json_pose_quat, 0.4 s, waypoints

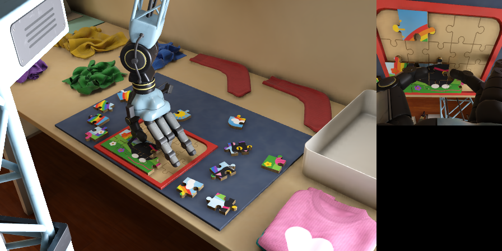R 517 -117 789, -2 -3 -100, -52 -86 3, 47, tips 0 -36 158, 30 125 157, 0 34 161, -30 122 159. Camera -423 -435 1520, 81 18 -56, 19 -98 -4
{"arm": {"position": [0.517, -0.117, 0.789], "rotation": [0.015, 0.963, -0.268, -0.007], "gripper": 0.047, "thumb": [0.000, -0.036, 0.158], "index": [0.030, 0.125, 0.157], "middle": [0.000, 0.034, 0.161], "ring": [-0.030, 0.122, 0.159]}}

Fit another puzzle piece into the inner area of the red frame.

{"arm": {"position": [0.496, -0.140, 0.810], "rotation": [0.016, 0.984, -0.175, -0.006], "thumb": [0.000, -0.037, 0.158], "middle": [0.000, 0.034, 0.160], "ring": [-0.030, 0.124, 0.157]}}
